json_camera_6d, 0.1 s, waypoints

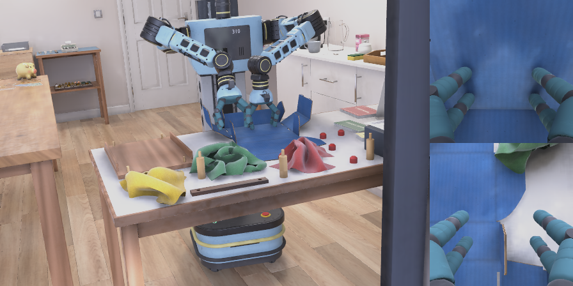R 64 -66 1701, 16 95 -26, -98 12 -15, 74, tips 19 -45 131, 19 45 131, -19 45 131, -19 -46 131. L 177 -72 1885, 7 96 28, -98 12 -15, 69, tips 19 43 131, 19 -42 131, -19 -43 131, -19 44 131. Base. Camera 491, -7 -96 -28
{"right": {"position": [0.064, -0.066, 1.701], "rotation": [0.115, -0.279, -0.953, -0.981, 0.119, -0.154], "gripper": 0.074, "thumb": [0.019, -0.045, 0.131], "index": [0.019, 0.045, 0.131], "middle": [-0.019, 0.045, 0.131], "ring": [-0.019, -0.046, 0.131]}, "left": {"position": [0.177, -0.072, 1.885], "rotation": [0.179, 0.264, -0.948, -0.981, 0.118, -0.152], "gripper": 0.069, "thumb": [0.019, 0.043, 0.131], "index": [0.019, -0.042, 0.131], "middle": [-0.019, -0.043, 0.131], "ring": [-0.019, 0.044, 0.131]}, "base": [0.000, 0.000, 0.000]}

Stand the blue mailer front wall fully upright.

{"right": {"position": [0.064, -0.064, 1.701], "rotation": [0.115, -0.279, -0.954, -0.981, 0.120, -0.154], "gripper": 0.074, "thumb": [0.019, -0.045, 0.131], "index": [0.019, 0.045, 0.132], "middle": [-0.019, 0.045, 0.131], "ring": [-0.019, -0.046, 0.131]}, "left": {"position": [0.180, -0.061, 1.889], "rotation": [0.179, 0.269, -0.947, -0.981, 0.120, -0.151], "gripper": 0.072, "thumb": [0.019, 0.044, 0.132], "index": [0.019, -0.044, 0.131], "middle": [-0.019, -0.042, 0.131], "ring": [-0.019, 0.044, 0.131]}, "base": [0.000, 0.000, 0.000]}
